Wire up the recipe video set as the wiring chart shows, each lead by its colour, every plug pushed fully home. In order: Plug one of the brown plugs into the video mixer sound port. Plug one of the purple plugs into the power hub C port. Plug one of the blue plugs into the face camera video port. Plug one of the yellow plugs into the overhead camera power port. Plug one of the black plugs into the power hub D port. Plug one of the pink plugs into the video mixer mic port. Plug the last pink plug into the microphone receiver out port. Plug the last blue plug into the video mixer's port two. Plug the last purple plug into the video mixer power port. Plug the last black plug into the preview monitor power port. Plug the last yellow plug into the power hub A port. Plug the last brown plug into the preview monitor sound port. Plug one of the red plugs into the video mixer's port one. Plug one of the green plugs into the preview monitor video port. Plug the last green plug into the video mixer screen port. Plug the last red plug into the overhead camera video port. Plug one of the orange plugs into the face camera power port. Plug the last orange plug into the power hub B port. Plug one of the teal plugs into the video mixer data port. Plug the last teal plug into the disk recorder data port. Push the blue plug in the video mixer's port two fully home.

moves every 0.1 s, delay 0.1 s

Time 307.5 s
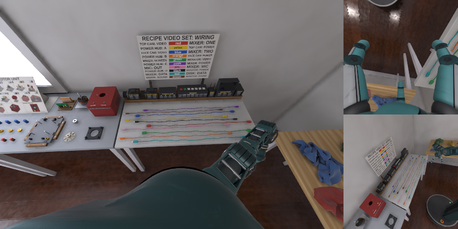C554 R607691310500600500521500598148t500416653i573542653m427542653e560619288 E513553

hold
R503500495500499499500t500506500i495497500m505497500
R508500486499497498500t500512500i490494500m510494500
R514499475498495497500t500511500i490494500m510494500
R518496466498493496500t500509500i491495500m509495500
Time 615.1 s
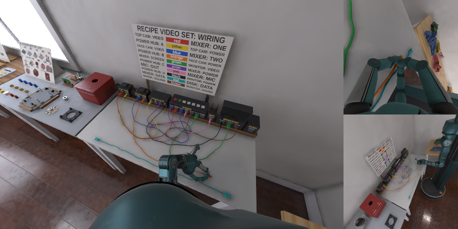C550 R545675300582551473497457410001t500487652i500500646m489507652e499655235 E482550

R475476535502484498500
R472478539502483498500
R469482541501483498500
R468485541501483498500
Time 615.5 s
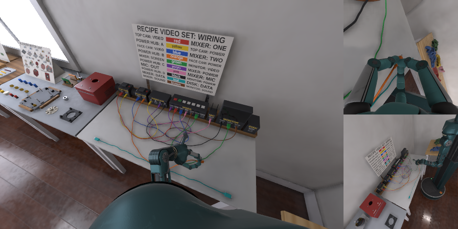C550 R535665314587549494517459410001t500487652i500500646m489507652e499655242 E482550

R468487542502483499500
R468489542502483499500
R467491542501483498500
R466492542501484498500
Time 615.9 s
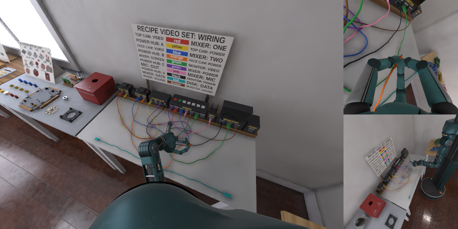C550 R521659333587547517538461416001t500487652i500500646m489507652e496655252 E482550

R467493543501484499500
R467494543501484499500
R466495542501483499500
R466495542501483499500
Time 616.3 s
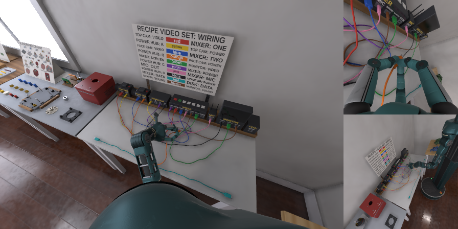C550 R506656352582544537555460427001t500487652i500500646m489507652e491653263 E482550

R467496542501484499500
R467498543501484499500
R467499543501483499500
R467500543500483499500
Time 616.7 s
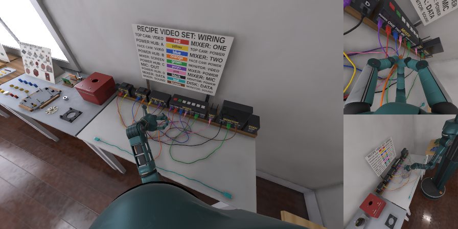C550 R491654371571542556570459441001t500487652i500500646m489507652e486649273 E482550

R468503543500483499500
R469506544500482499500
R471511543499481499500
R474516542499481499500
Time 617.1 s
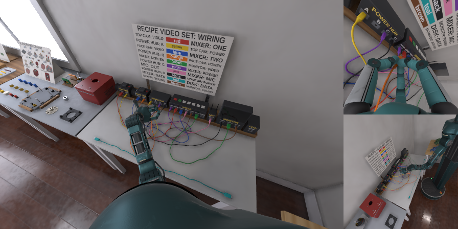C550 R476655390556540572581457460001t500487652i500500646m489507652e482644283 E482550

R481522536498484500500
R489526527497486500500
R496523518498490500500
R499517511499493500500
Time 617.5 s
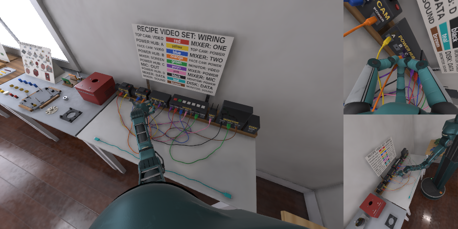C550 R467664405539542582587455481001t500487652i500500646m489507652e482638293 E482550

R500510505499496500500
R501506502499497500500
R500503501
hold
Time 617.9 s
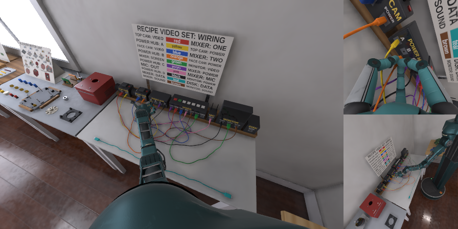C550 R466669409533543584588455488001t500487652i500500646m489507652e482636295 E482550

R500501500
hold
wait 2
R501500501
R502500503
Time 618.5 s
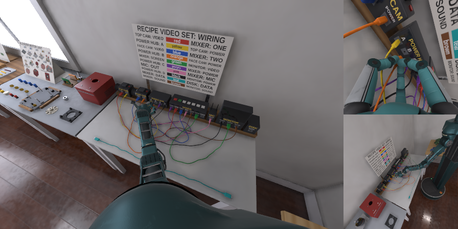C550 R466669409532543584589455489001t500487652i500500646m489507652e483636295 E482550

R503500505500501500500
R503500506
R503499506500501500500
R503500505
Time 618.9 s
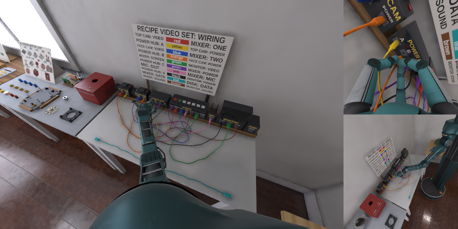C550 R467669411533543584588455488001t500487652i500500646m489507652e483635297 E482550

R503500505
R503500505
R502499505
R502500505
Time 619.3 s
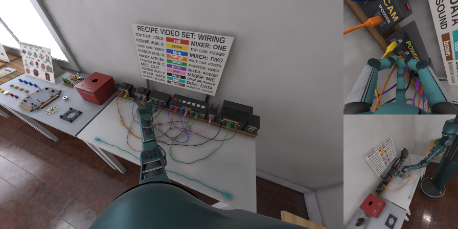C550 R468669413534543584588455488001t500487652i500500646m489507652e483633299 E482550

R503501505
R504501506
R505501507
R505502509
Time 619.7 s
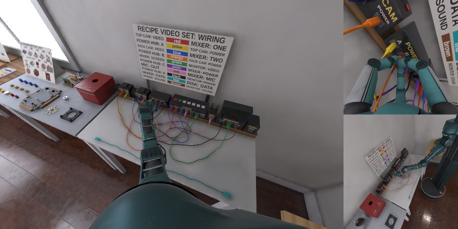C550 R469669415534543584588455488001t500487652i500500646m489507652e483632301 E482550

R506502510
R507502510
R508502512500501500500
R509502513
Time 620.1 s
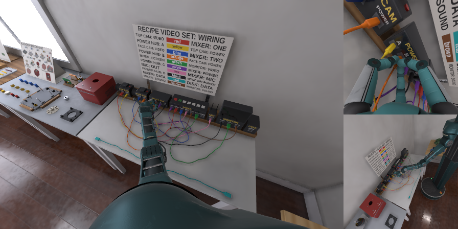C550 R469669417534544583588455488001t500487652i500500646m489507652e483631303 E482550

hold
R507502509
hold
hold
R504501504
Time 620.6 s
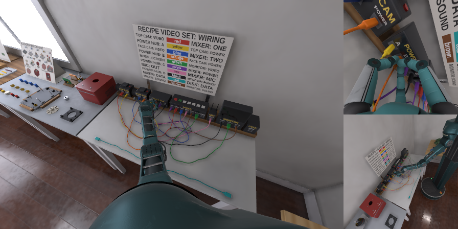C550 R470669417534544583588455488001t500487652i500500646m489507652e483630305 E482550

R501500499i485492488m528484479
R500500499t500516491i492495493m521488485
R500500499t500504497i504503502m508496495
Rt500496500i514508506m498501500
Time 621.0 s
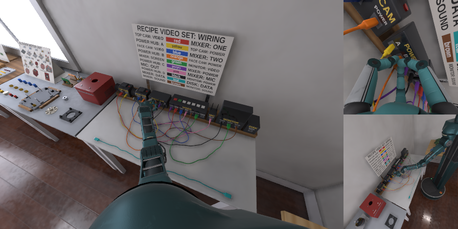C550 R469669415534544583588455488001t500487652i500500646m489507652e483631301 E482550

Rt500496501i516509507m496502501
Rt500496501m496502501
R499501499500499500500i505503502m496502501
hold
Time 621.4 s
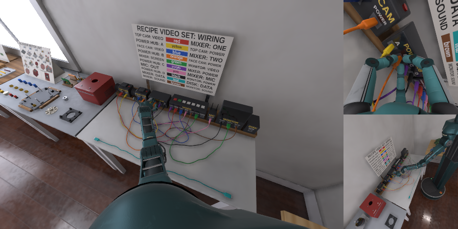C550 R469669415534544583588455487016t500483652i514508652m487508652e483631302 E482550

R499500498m497502500
R500498496m497502500
R499496494
R497490492
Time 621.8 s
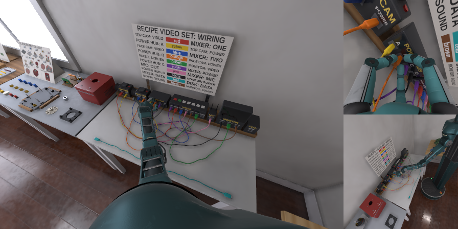C550 R469669415533544583588455488019t500482653i515509653m485509652e483632301 E482550

R496484490t500501500m498501501
R495480488m500500501
R493479487t500497500i503502500m499501500
R487487486500495500500
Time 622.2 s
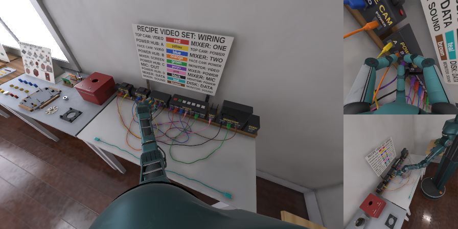C550 R467663410533544584589455488020t500482653i515509653m483510653e483635297 E482550

R482498485499490499500i503502500
R476504482498486499500
R472505479498483499500
R471505477498482500500
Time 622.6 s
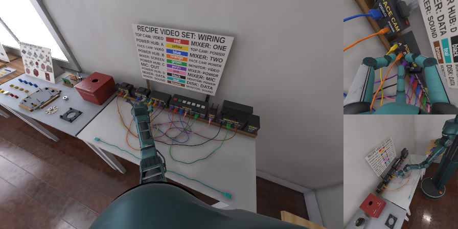C550 R459660404523545586589454500026t500479653i518511653m482510652e483639292 E482550

R471505477499482500500
R471505478499482500500
R472505477498482499500
R472504477498482499500
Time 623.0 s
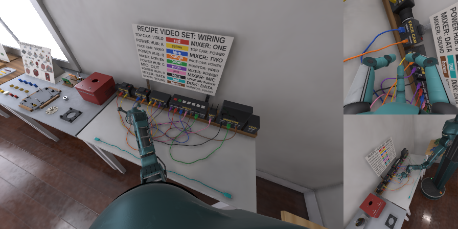C550 R446663394499547588585454525026t500479653i519511653m482510652e484643286 E482550

R472505477498482500500
R473504477499482500500
R473505477499482500500
R473505476498481500500
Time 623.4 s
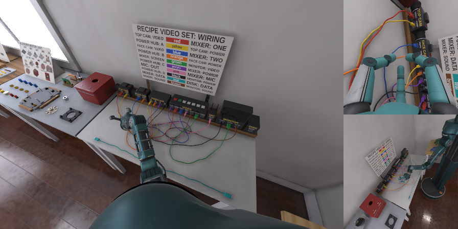C550 R434665383476549584575454548026t500479653i519511653m482510652e484644283 E482550

R473505476498481500500
R474505477498482500500
R474506477498482500500
R474506476499482500500
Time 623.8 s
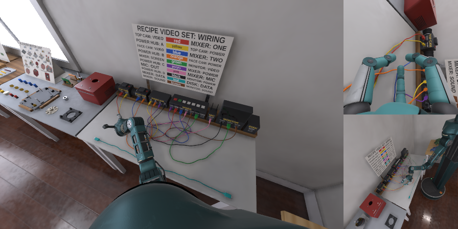C550 R421667372455551573559455567026t500479653i519511653m482510652e483644282 E482550

R475507476499482500500
R475508476499482500500
R475508476499482500500
R476510476499482500500
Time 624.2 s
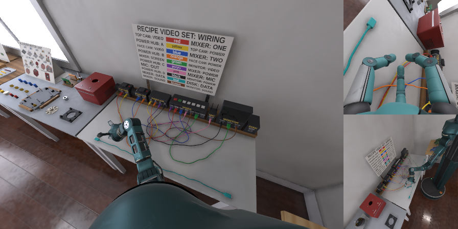C550 R410670361437552558539456581026t500479653i519511653m482510652e481644283 E482550

R477512476498482500500
R481513479499484499500
R485511484499487500500
R490509489499491500500
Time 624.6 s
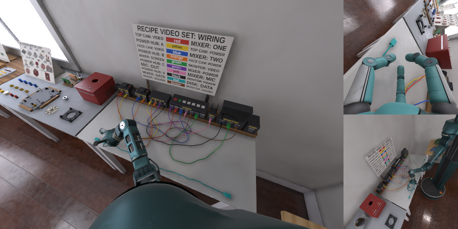C550 R400675351425552539517457589026t500479653i519511653m482510652e477641285 E482550

R494505493500495500500
hold
R500501499500499499500
R500501500
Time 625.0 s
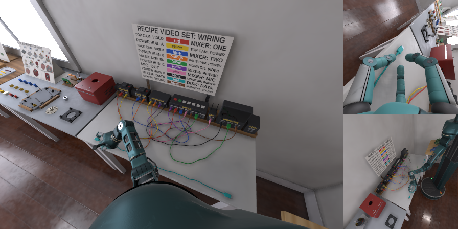C550 R397677347421553532509458590026t500479653i519511653m482510652e476640286 E482550

hold
hold
hold
R489502503
